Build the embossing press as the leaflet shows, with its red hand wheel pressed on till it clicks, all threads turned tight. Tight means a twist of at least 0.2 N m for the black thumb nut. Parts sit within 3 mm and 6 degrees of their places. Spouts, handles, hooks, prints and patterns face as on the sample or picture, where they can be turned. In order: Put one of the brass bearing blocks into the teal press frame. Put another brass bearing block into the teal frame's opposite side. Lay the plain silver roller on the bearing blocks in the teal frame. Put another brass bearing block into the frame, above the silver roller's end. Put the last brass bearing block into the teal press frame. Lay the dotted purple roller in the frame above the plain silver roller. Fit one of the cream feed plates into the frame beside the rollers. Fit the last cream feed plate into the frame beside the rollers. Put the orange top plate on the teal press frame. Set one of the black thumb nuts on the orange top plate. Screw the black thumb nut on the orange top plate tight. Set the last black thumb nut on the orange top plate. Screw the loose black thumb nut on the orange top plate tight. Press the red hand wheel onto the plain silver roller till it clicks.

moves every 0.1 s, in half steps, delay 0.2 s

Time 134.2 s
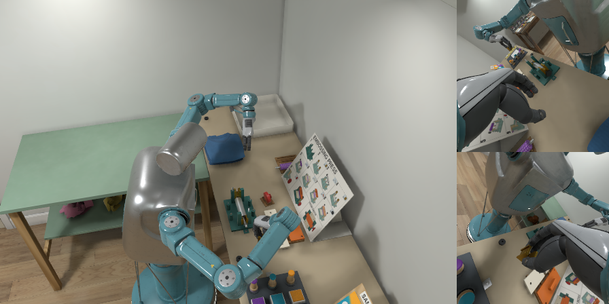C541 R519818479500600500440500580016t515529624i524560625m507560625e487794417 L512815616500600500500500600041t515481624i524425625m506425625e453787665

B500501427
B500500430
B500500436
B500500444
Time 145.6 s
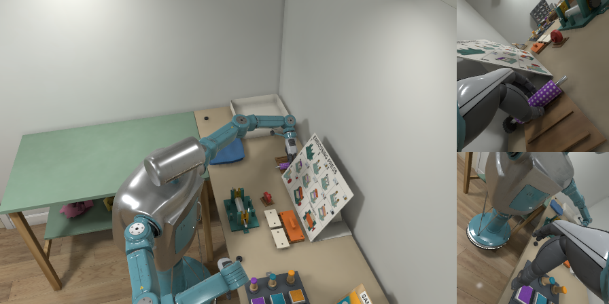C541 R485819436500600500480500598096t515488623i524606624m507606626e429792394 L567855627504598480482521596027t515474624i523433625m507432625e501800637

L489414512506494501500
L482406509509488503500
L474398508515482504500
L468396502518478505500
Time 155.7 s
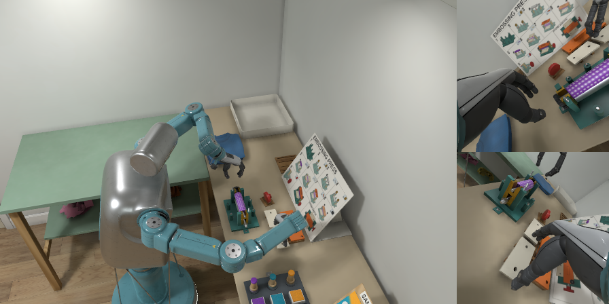C541 R543850511500600500480500598096t515488623i524606624m507606626e492803450 L492829582500600500404500471039t515480625i524426626m507426626e448784643

L472506607501490502500
L474506606500492500500e394514553
L474508606500492500500e392510543
L472506607500492500500
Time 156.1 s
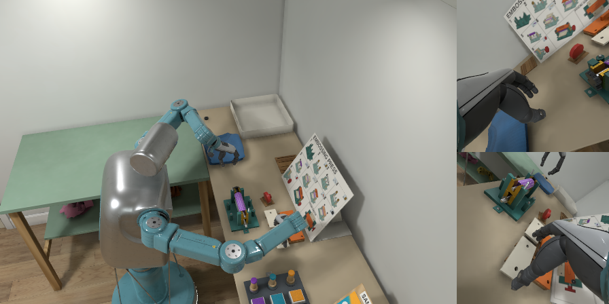C541 R543850511500600500480500598096t515488623i524606624m507606626e491803450 L486830605500600500406500465039t515480625i524426626m507426626e428789658

L472504607500492500500
L472506607501490502500
L471508605503490501500
L471508605502492499500
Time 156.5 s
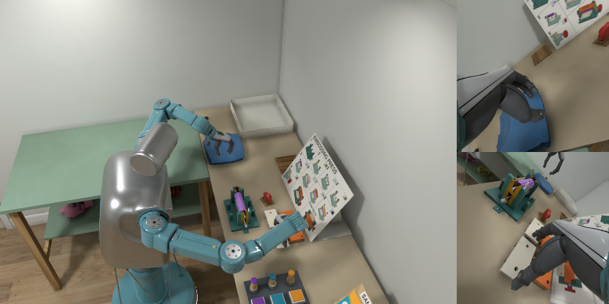C541 R543850511500600500480500598096t515488623i524606624m507606626e491803450 L480831628500600500409500459039t515480625i524426626m507426626e404792666

L472506607500492500500
L472506607500492500500
L474506606500492500500
L474508606500492500500
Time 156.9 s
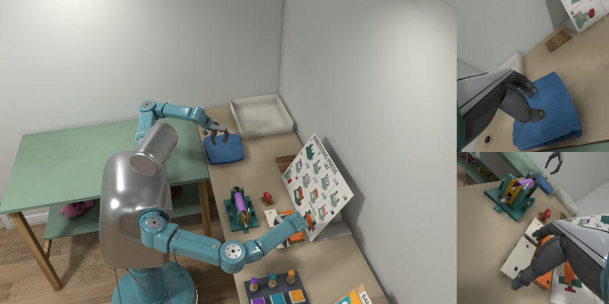C541 R543850511500600500480500598096t515488623i524606624m507606626e492803450 L474833651500600500411500454039t515480625i524426626m507426626e386794666

L472508607500490500500
L471506605502490499500e471508495
L471506605502492499500
L474506606500492500500
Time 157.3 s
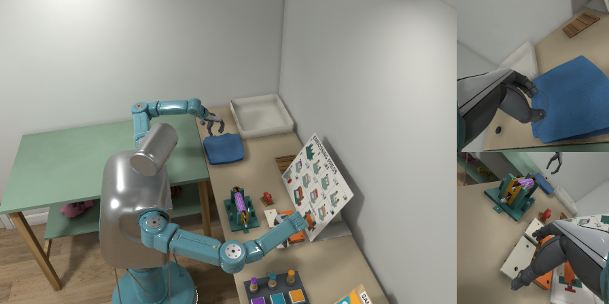C541 R543850511500600500480500598096t515488623i524606624m507606626e491803450 L468834674500600499415499448039t515480625i524426626m507426626e375795664

L474508606501492502500
L474506606503490501500
L471506605502490499500
L471508605500492500500
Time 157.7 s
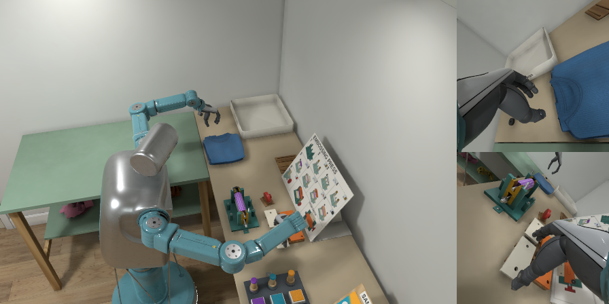C541 R543850511500600500480500598096t515488623i524606624m507606626e492803450 L462836697500600500418500443039t515480625i524426626m507426626e373796663

L474508606500492500500
L474506606502492499500
L473506604503492501500
L474506599503492501500
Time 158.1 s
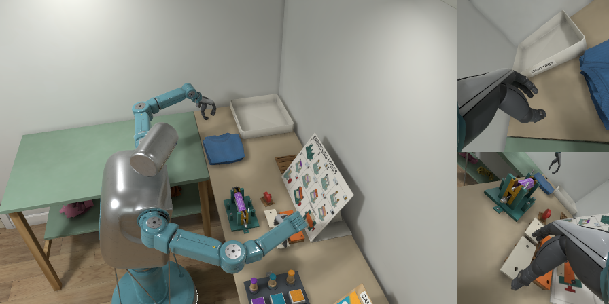C541 R543850511500600500480500598096t515488623i524606624m507606626e492803450 L456837719500600499421499438039t515480625i524426626m507426626e377795665

L478506586500492500500
L484504563500494500500
L491502537503496501500
L495500518
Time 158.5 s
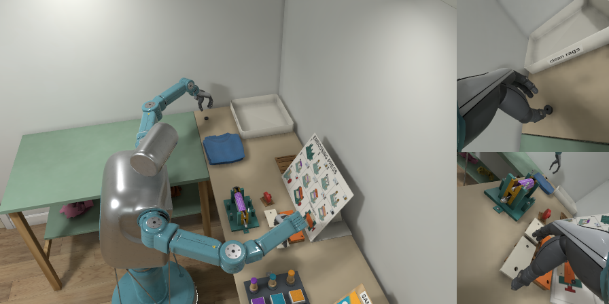C541 R543850511500600500480500598096t515488623i524606624m507606626e492803450 L451838739500600499425499434039t515480625i524426626m506426626e389795666

hold
hold
hold
hold
R498510501
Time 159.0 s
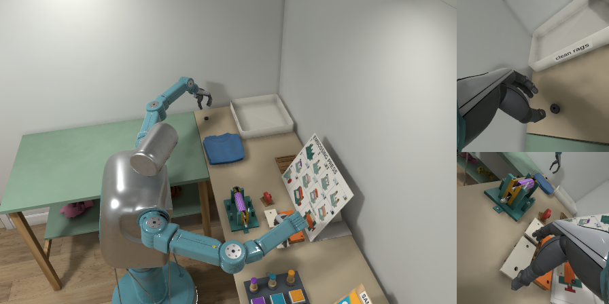C541 R543850511500600500480500598096t515488623i524606624m507606626e492803450 L450838742500600500426500433039t515480625i524426626m506426626e394795667

R498518501501498502500
R497524499
R499524498
R500520500
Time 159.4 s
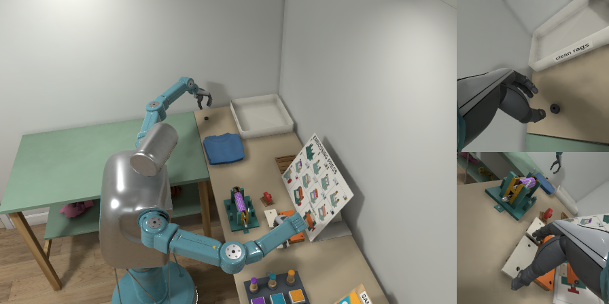C541 R542853511500600500480500598096t515488623i524606624m507606626e492804450 L450838742500600500426500433039t515480625i524426626m506426626e394795667

R501514502
R500510500
R500508500
Rm500502499
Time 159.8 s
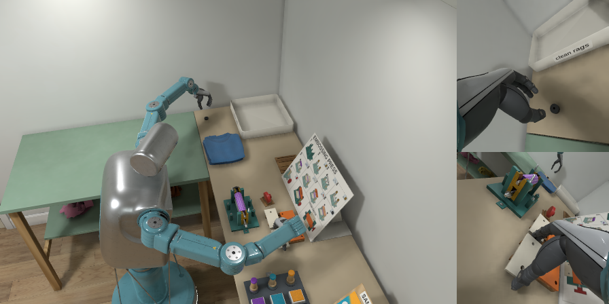C541 R542857511499600500480500598096t515488623i524606624m507605626e491807450 L450838742500600500426500433039t515480625i524426626m506426626e394795667

Rm499502499
hold
hold
Rt500505501i500495501m500495500
Rm500494500
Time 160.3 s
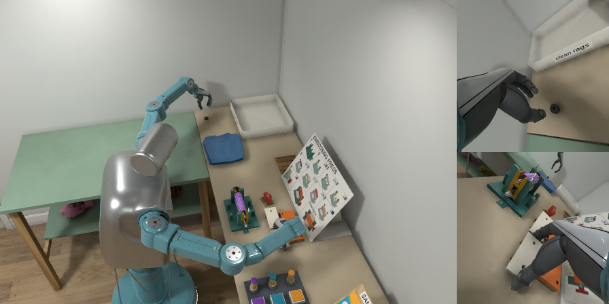C541 R542857511500600500480500598096t515488623i524606624m506606625e491807450 L450838742500600500426500433039t515480625i524426626m506426626e394795667

Rt500505501i500495501m500494500
Rt500506502i500498501m500499501
Rt500513503i500495502m500496501
Rt500519504i499492502m500493501
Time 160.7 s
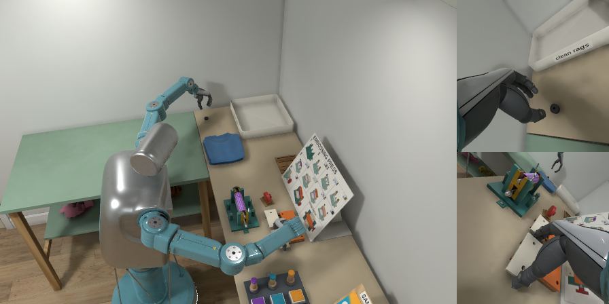C541 R542857511500600500480500598096t515489623i524602625m506602625e491807451 L450839742500600500426500433039t515480625i524426626m506426626e394795667

Rt500520503i499490502m500491500
hold
hold
hold
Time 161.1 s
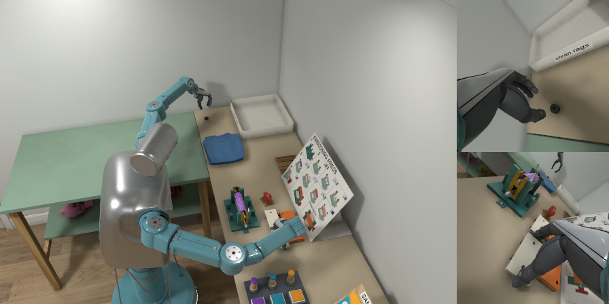C541 R542857511500600500480500598096t515491624i524602625m506602625e491807450 L450838742500600500426500433039t515480625i524426626m506426626e394795667

R500490500
R500476500
R502450499
R500430500
R493418504
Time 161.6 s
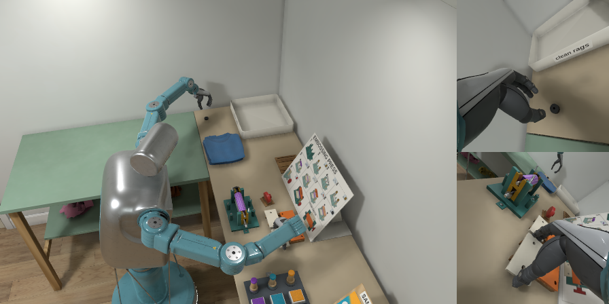C541 R542855511500600500479500598096t515491624i524602625m506602625e491806450 L450839742500600500426500433039t515480625i524426626m506426626e394795667

R483416511e500456493
R465424523
R445438536
R428460547
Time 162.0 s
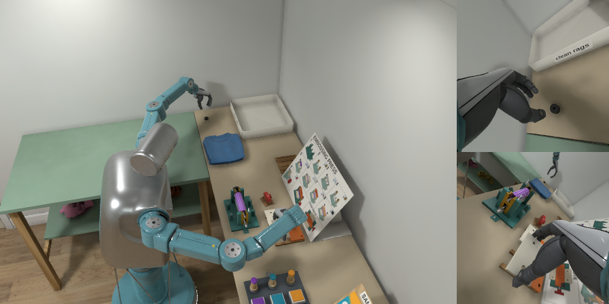C541 R541839512500600500480500598096t515492624i524602625m506602625e492799449 L450838742500600500426500433039t515480625i524426626m506426626e394795667

R418476554
R413484557
R413488560e497488492
R413490560
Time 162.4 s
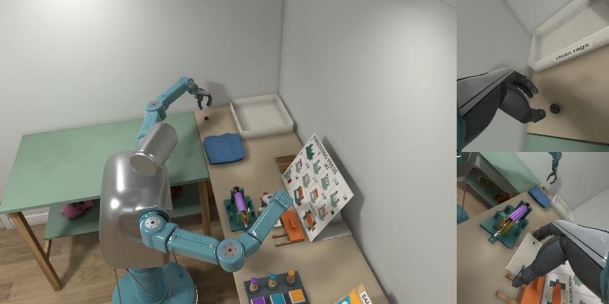C541 R527829521500600500480500598096t515492624i524602625m506602625e490795445 L450839742500600500426500433039t515480625i524426626m506426626e394795667

R413490557
R413488557 L500500500
R413492557
R420508553
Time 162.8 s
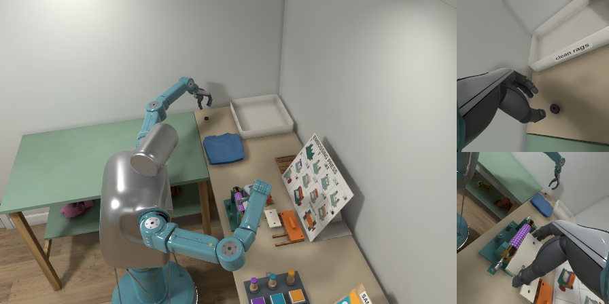C541 R508827534500600500480500598096t515492624i524602625m506602625e491792446 L450839742500600500426500433039t515480625i524426626m506426626e394795667

R430526546
R452550532503500501500e504510514
R475566517e502524506
R492564506e501532502
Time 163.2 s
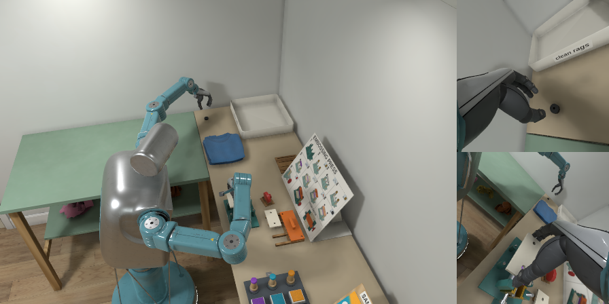C541 R491828545500600500480500598096t515492624i524602625m506602625e492791452 L450839742500600500426500433039t515480625i524426626m506426626e394795667

R497554502e500528500
R500536500
R500522500
R502514499
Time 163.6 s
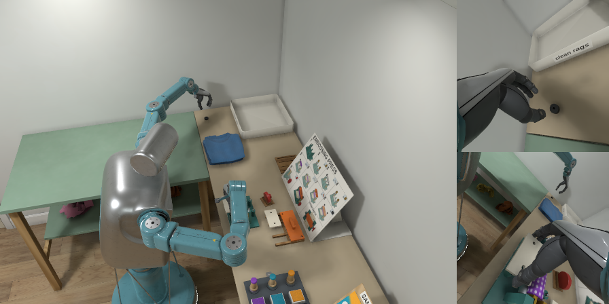C541 R487841547500600501480499598096t515492624i524602625m506602625e493797452 L451839742500600500426500433039t515480625i524426626m506426626e394795667

hold
R500502500
R500500500
hold
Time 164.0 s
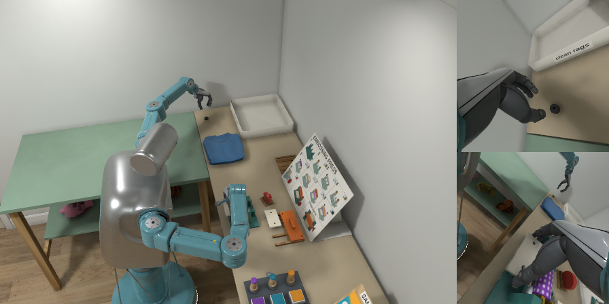C541 R488845547500600501480499598096t515492624i524602625m506602625e493798452 L450839742500600500426500433039t515480625i524426626m506426626e394795667

hold
R501506502499500498500
R501512502
R500514500499500498500
R500514500
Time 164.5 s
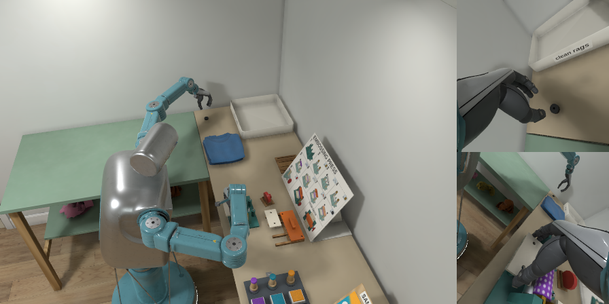C541 R488846548500600501480500598096t515492624i524602625m506602625e493799452 L450839742500600500426500433039t515480625i524426626m506426626e394795667

R500512500
hold
R500502500
hold
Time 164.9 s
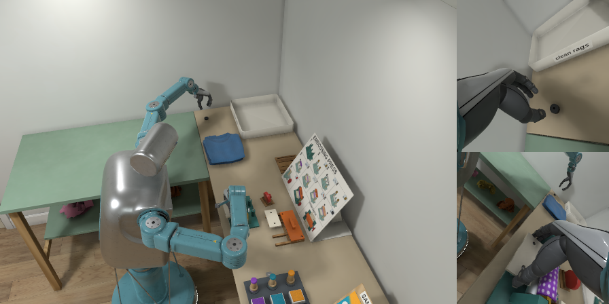C541 R488848547501600500480500598096t515491624i524602625m506602625e493800453 L450839742500600500426500433039t515480625i524426626m506426626e394795667

hold
Rt497489496i501507497m500509498
Rt497487495i502508497
Rt497487495i502508497m501509498
Rt498491496i500508496m500505499
Rt500499500i498507497m499501501
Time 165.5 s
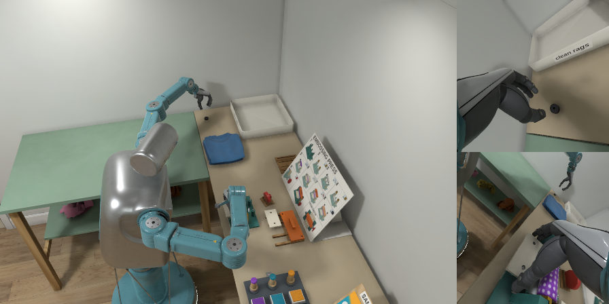C541 R488848547501600500480500598096t513482621i525608623m506609623e493800453 L450839742500600500426500433039t515480625i524426626m506426626e394795667

Rt500503501i497503498m498500501
Rt501503501i498500500m498500501
Ri499500501m499501501
Rt500502501i499498501
Rt500503501i500500501
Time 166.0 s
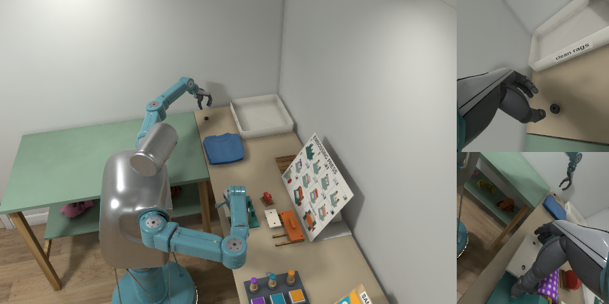C541 R488848547501600500480500598096t512480620i523615620m505612624e493800453 L450839742500600500426500433039t515480625i524426626m506426626e394795667

Rt500502501i500501500
hold
Ri500503499
R500490500t500499500
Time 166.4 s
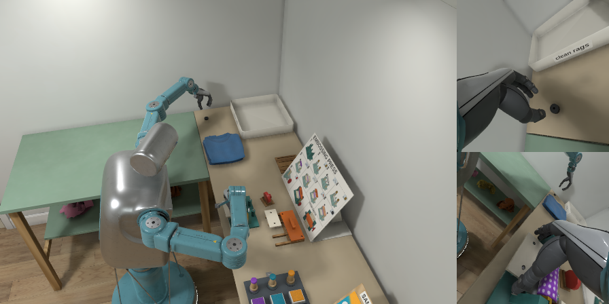C541 R488848547501600500480500598096t512483621i523615620m504613625e493800453 L450839742500600500426500433039t515480625i524426626m506426626e394795667

R500476500
R500454500
R502434499t500499500
R504420499
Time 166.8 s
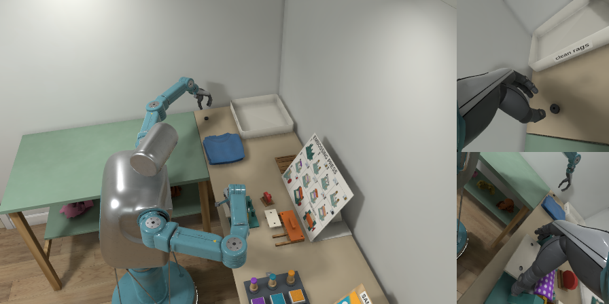C541 R488845547501600500480500598096t512482621i522616620m504613625e493799453 L450839742500600500426500433039t515480625i524426626m506426626e394795667

R513418498e499454503
R536438496
R558464490
R578498487
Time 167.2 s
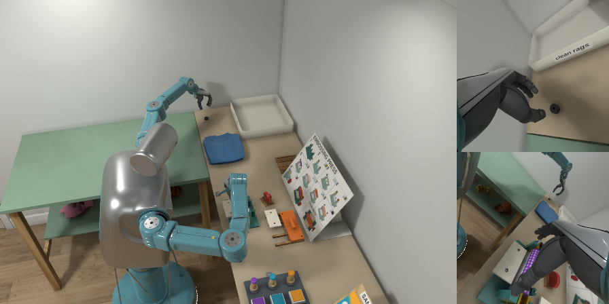C541 R490829547501600500480500598096t512482620i522616620m504613625e493791453 L450839742500600500426500433039t515480625i524426626m506426626e394795667

R588526485
R593542484
R593544484
R593544484500502500500e505520523
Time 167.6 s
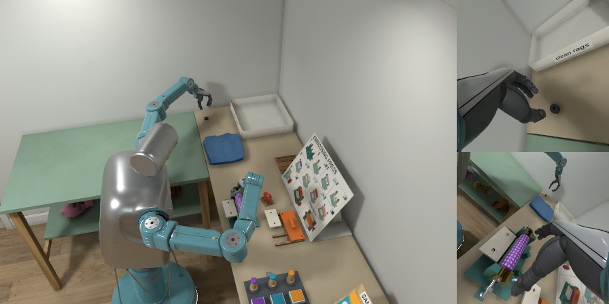C541 R507830544500600500480500598096t512482620i522616620m504613625e493792454 L450839742500600500426500433039t515480625i524426626m506426626e394795667

R593544484e507516529
R588544485
R579544486
R556542490499500498500
